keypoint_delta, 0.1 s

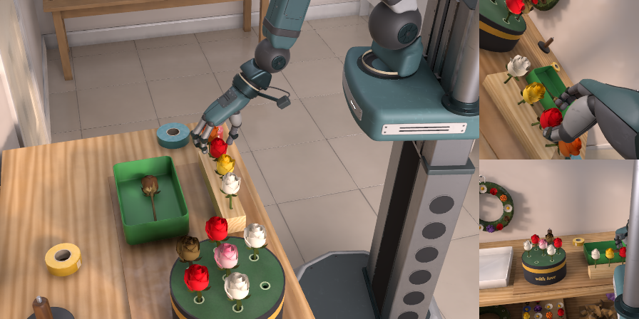R -41 806 1087, -13 99 9, -87 -7 -49, 50, tips 15 14 124, 21 79 126, 4 79 125. Camera 947, 1 62 79, 100 -1 0

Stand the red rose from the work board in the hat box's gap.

R499508501496501497504501501t500500501i500500500m500501500
